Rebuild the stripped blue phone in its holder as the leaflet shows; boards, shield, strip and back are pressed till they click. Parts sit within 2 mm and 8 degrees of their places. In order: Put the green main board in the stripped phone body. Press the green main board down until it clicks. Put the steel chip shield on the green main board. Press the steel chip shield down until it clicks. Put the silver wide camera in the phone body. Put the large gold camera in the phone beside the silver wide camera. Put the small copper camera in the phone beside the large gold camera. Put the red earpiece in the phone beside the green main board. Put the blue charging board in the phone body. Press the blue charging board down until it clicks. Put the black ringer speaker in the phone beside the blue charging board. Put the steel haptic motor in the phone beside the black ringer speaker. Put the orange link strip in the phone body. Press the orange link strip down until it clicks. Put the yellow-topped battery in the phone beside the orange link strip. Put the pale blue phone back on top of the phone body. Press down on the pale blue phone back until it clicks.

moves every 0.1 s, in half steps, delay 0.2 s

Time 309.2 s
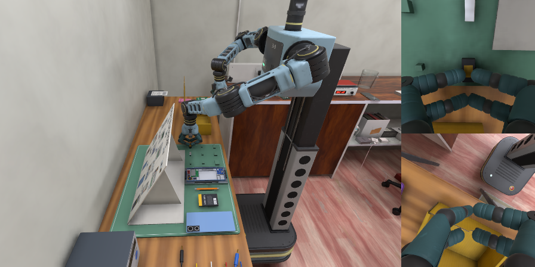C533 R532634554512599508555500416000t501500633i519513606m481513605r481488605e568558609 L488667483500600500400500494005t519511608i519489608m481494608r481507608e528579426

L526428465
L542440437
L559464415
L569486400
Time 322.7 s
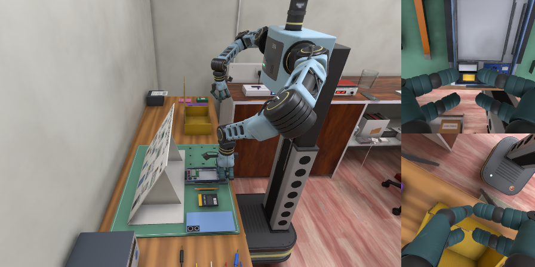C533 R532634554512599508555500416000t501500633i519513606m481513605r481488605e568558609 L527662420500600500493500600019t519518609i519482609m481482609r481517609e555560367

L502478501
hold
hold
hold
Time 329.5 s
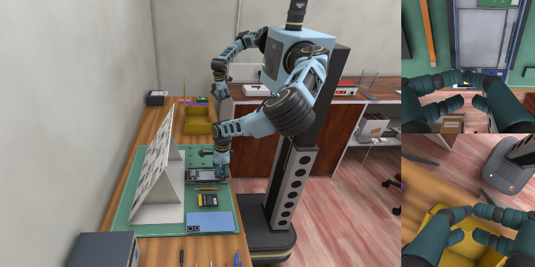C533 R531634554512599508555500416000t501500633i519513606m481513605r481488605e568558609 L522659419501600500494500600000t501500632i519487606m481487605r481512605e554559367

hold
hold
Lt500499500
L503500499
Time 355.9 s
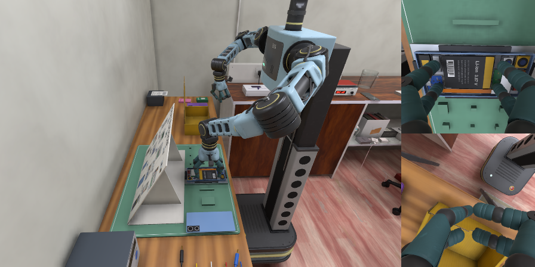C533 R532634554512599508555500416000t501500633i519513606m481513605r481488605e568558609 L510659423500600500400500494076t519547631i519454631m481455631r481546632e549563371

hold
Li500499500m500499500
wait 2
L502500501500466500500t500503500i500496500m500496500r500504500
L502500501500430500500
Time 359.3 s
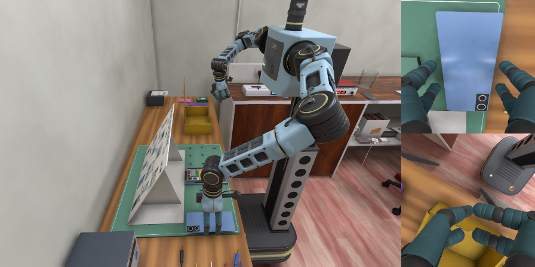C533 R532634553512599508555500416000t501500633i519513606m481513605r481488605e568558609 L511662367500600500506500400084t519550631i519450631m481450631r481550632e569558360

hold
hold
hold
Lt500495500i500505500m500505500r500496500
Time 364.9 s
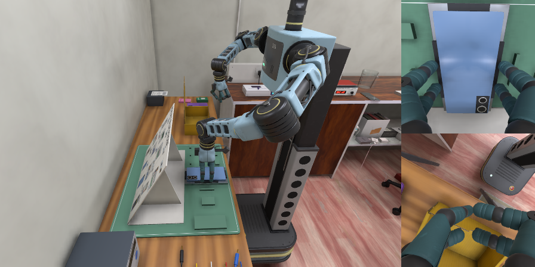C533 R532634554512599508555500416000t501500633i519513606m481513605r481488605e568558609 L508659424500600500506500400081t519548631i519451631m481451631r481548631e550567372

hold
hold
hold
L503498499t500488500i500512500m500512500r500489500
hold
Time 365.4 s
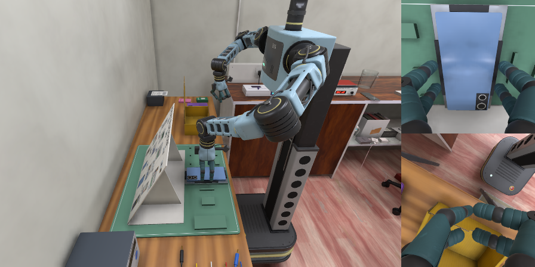C533 R532634554512599508555500416000t501500633i519513606m481513605r481488605e568558609 L508658424500600500506500400081t519548631i519451631m481451631r481548631e550566372

L504496500t500488500i500512500m500512500r500489500
L504498500t500495500i500505500m500505500r500490500
L502502501t500495500i500505500m500505500r500495500
L502506501i500505500m500505500r500495500
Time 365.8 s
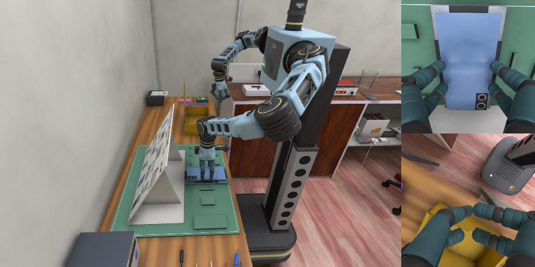C533 R532634554512599508555500416000t501500633i519513606m481513605r481488605e568558609 L508658424500600500506500400056t519536631i519463631m481463631r481537631e550566371

L502510501t500497499i500505499m500505499r500496499
L503512499t500499500i500503500m500503500r500498500
L503514499t500496500i500505500m500505500r500494499
L503520499t500500501i500501500m500501500r500499500
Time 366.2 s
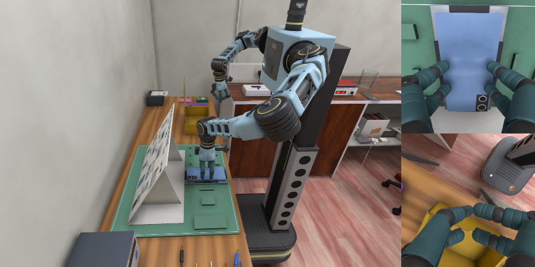C533 R532634554512599508555500416000t501500633i519513606m481513605r481488605e568558609 L508659424500600500506500400048t519532631i519468631m481468631r481532631e550566372

L503526499
L503532497
hold
Li500500501m500499501r500498500
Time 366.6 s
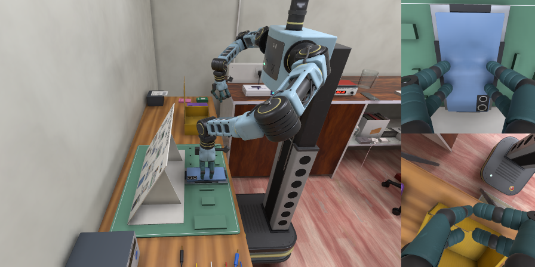C533 R532634554512599508555500416000t501500633i519513606m481513605r481488605e568558609 L508659424500600500506500400047t519532631i519469630m481469631r481533631e550567372

hold
Lt500497500i500503501m500503501r500495500
Lt500494499i500508499m500508499r500491499
hold
L504522495t500495499i500507499m500507499r500492499
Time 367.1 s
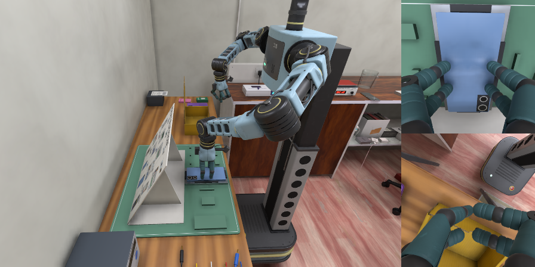C533 R532634554512599508555500416000t501500633i519513606m481513605r481488605e568558609 L508659425500600499506499400047t519532631i519469630m481470630r481533631e549567372

L504506495t500499500i500501500m500500501r500497500
L504488495t500505501i500495501m500492501r500503501
L504466495t500508501i500493501m500489501r500506501e504478489
L503458497i500493501m500489501
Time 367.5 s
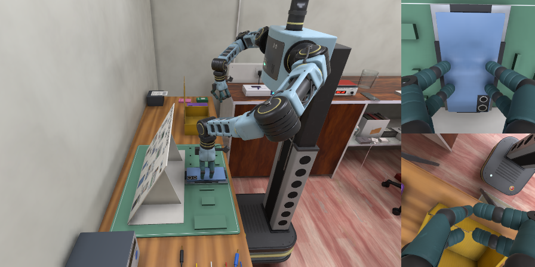C533 R532634554512599508555500416000t501500633i519513606m481513605r481488605e568558609 L508659424500600500506500400045t519530630i519469630m481472630r481533630e550567372

Lm500494500
L504486501m500498500
L502496501
hold
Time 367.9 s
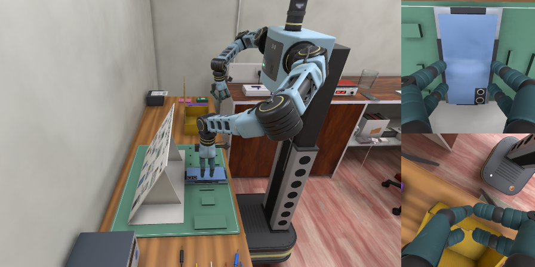C533 R532634553512599508555500416000t501500633i519513606m481513605r481488605e568558609 L508654424500600500506500400059t519538631i519463631m481462631r481538631e551564370

hold
hold
hold
hold
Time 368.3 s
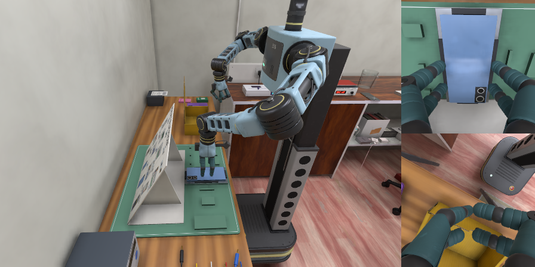C533 R531634554512599508555500416000t501500633i519513606m481513605r481488605e568558609 L508654424500600500506500400060t519538631i519462631m481461631r481538631e550564370

L503500499
hold
hold
L518468485t500512500i500488500m500488500r500512500
L533434474t500516500i500483500m500484500r500516500
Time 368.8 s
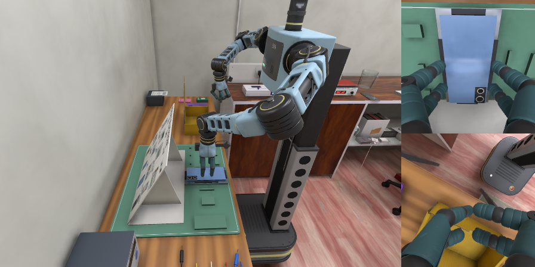C533 R532634554512599508555500416000t501500633i519513606m481513605r481488605e568558609 L508654424500600500506500400060t519538631i519462631m481461631r481538631e551564370

L545406463
L551400461
L547424464
L539454470t500501500i500499500
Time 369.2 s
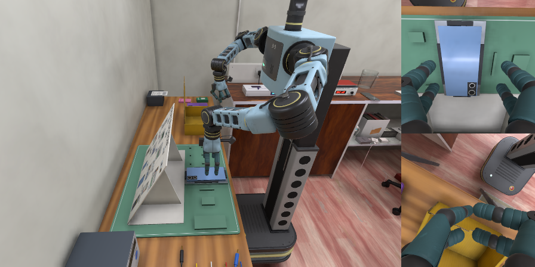C533 R532634554512599508555500416000t501500633i519513606m481513605r481488605e568558609 L513643419499600500506500400089t519553631i519447631m481448631r481552632e556559365

L524482481
hold
hold
hold
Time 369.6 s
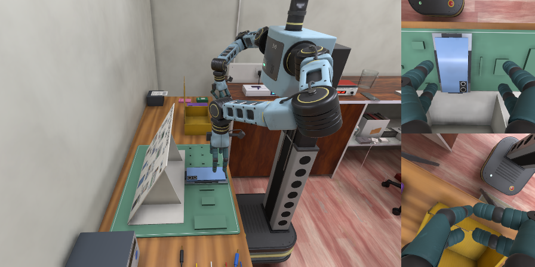C533 R532634554512599508555500416000t501500633i519513606m481513605r481488605e568558609 L519635415499600500506500400093t519554631i519446631m481446631r481554631e566555360

hold
hold
hold
hold
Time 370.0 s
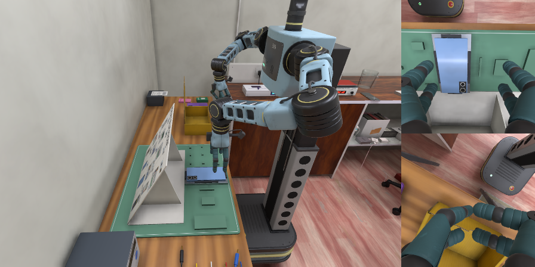C533 R532634554512599508555500416000t501500633i519513606m481513605r481488605e568558609 L519635414500600500506500400093t519554631i519446631m481446631r481554631e567554360

hold
hold
hold
hold
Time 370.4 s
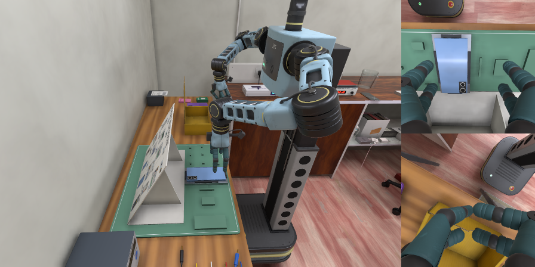C533 R532634554512599508555500416000t501500633i519513606m481513605r481488605e568558609 L519635414500600500506500400093t519554631i519446631m481446631r481554631e567554360

done
